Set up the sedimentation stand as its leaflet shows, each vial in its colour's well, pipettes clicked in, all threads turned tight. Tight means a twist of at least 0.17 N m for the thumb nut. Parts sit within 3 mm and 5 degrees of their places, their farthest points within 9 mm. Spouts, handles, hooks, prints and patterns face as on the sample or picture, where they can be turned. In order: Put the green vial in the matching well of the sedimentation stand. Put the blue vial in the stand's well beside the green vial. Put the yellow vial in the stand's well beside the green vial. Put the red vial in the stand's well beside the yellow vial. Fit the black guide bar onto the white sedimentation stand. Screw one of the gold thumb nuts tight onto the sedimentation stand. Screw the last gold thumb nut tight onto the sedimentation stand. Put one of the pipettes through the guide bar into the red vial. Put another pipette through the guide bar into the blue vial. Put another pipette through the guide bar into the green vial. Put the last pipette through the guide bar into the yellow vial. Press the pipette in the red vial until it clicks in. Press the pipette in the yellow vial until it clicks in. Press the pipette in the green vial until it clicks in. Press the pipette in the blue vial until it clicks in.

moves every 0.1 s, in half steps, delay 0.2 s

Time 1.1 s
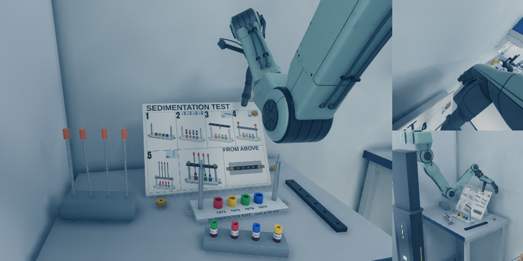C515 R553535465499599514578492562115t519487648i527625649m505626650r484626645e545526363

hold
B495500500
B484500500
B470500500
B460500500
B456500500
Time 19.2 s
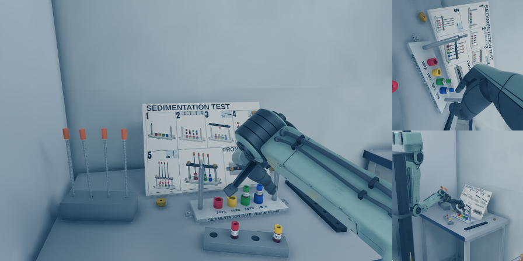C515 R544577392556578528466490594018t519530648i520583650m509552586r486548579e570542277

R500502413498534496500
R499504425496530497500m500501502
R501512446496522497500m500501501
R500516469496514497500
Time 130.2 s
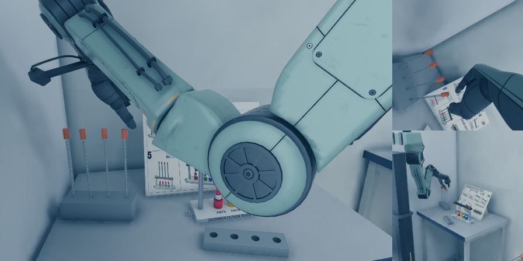C515 R461537395540588526461490592016t520531649i520581650m508552590r487549580e518527314

R491504500502498499500
R493504499502498499500
R495504498
hold
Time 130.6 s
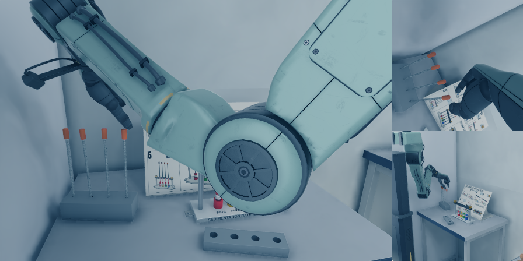C515 R458537395541586529458490590017t519531649i520581650m508552590r487549580e517527314

hold
hold
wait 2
R502498499
hold
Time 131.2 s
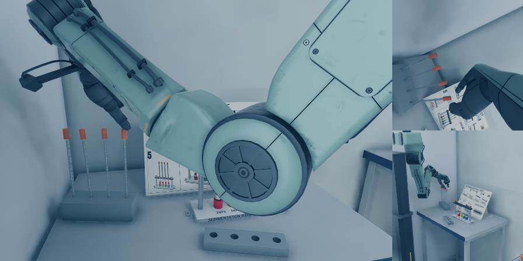C515 R457538395541586530458489590017t519531649i520581650m508552590r487549580e517527314

hold
hold
R501514502t500505500i500497500
R501526502t500507500i500496500
R503530501i500496500
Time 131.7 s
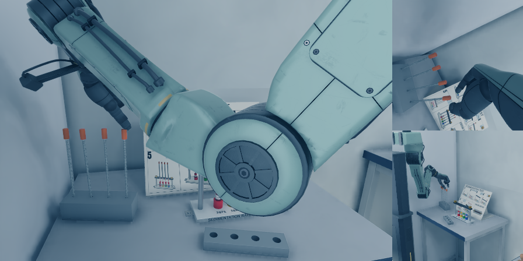C515 R457537395541586530458489590017t519531649i520581650m508552590r487549580e517527314

R500526500t500505500i500496500
R500520500t500505500i500496500
R500512500t500505500i501495500
Rt500505500i501495500
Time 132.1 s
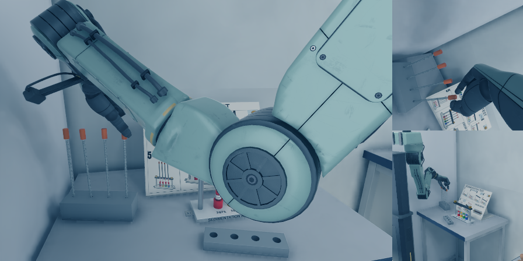C515 R458543395541586529458489590008t519538649i521577650m508552590r487549580e519528313

R500502500t500505500i501495500
Rt500503500i500498500
Rt500503499i500497499m500500499r500500499
Rt501507497i501493497m500500496r500500496
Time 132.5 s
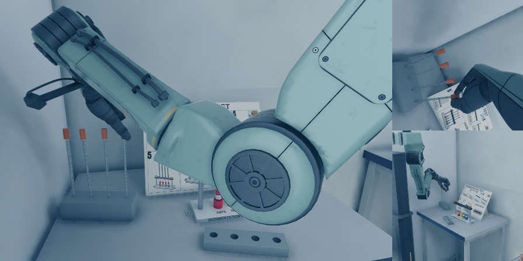C515 R458545395541586530458489590000t519543649i522572650m508552590r487549580e519528312

Rt501508497i501491497
R500496500t501509497i501491497m500500496r500500496
R500484500m500500496r500500497
R500468500m500500496r500500497
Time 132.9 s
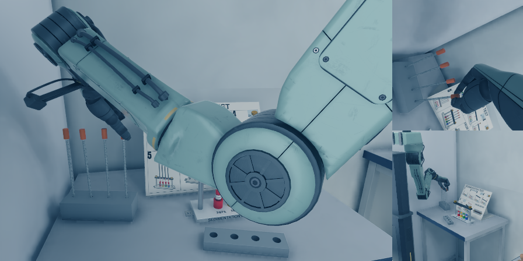C515 R458545395541586530458489590000t519544649i521571650m508552587r487549577e519528312

R500450500m500500496r500500497
R500442500m500500496r500501497
R500450500
R502466499499500498500m500500497r500501497
